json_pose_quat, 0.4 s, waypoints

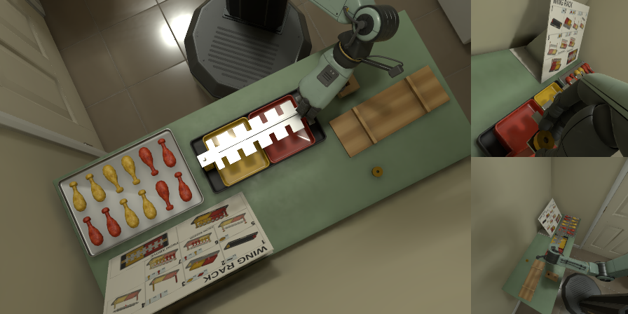R 419 301 1016, 0 0 -100, 88 -48 0, 22, tips 18 35 148, 31 76 150, 8 75 150, -13 51 67. Base. Camera 720 199 2028, -11 -5 -99, -31 95 -1
{"arm": {"position": [0.419, 0.301, 1.016], "rotation": [0.000, -0.859, -0.512, 0.000], "gripper": 0.022, "thumb": [0.018, 0.035, 0.148], "index": [0.031, 0.076, 0.150], "middle": [0.008, 0.075, 0.150], "ring": [-0.013, 0.051, 0.067]}, "base": [0.000, 0.000, 0.000]}

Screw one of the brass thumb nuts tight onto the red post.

{"arm": {"position": [0.419, 0.300, 1.016], "rotation": [0.000, -0.858, -0.513, 0.001], "gripper": 0.007, "thumb": [0.023, 0.045, 0.146], "index": [0.030, 0.071, 0.149], "middle": [0.008, 0.071, 0.149]}}
